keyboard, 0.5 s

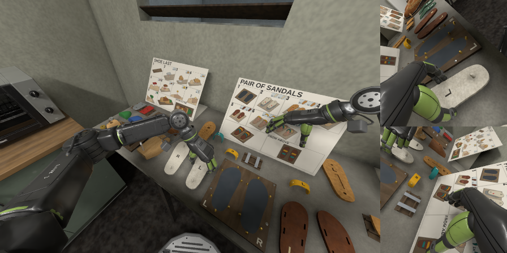R 363 361 332, -1 100 1, -77 -1 63, 96, tips 15 -12 123, 21 106 124, 4 106 125, -13 107 122, -28 104 102. L 43 472 273, 0 100 0, -86 0 51, 60, tips 15 -10 125, 23 -84 126, 6 -85 125, -10 -40 61, -21 -40 55. Base. Head 4 42. Camera 1399, 0 68 74, 100 0 0

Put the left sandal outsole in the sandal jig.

L> d78 r28 s56 e4 x17 ring 0 -1 -4 little -1 0 -3
